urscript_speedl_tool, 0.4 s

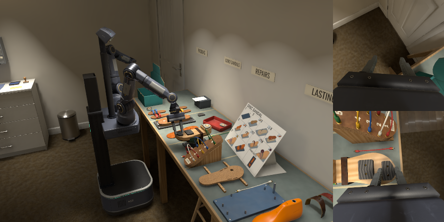R 45 795 1471, 16 89 -42, -94 0 -35, 36. L -340 739 2601, 14 87 48, 96 0 -28, 65. Base. Camera 1759, -2 40 92, 100 4 0

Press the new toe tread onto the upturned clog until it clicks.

speedl(in_tool([-0.004, 0.001, 0.014, 0.00, 0.00, 0.00]), a=5) # right
rq_move(198) # right
speedl(in_tool([0.000, 0.000, 0.000, 0.00, 0.00, 0.00]), a=5) # left
rq_move(104) # left
set_base([0.000, 0.000, 0.000])
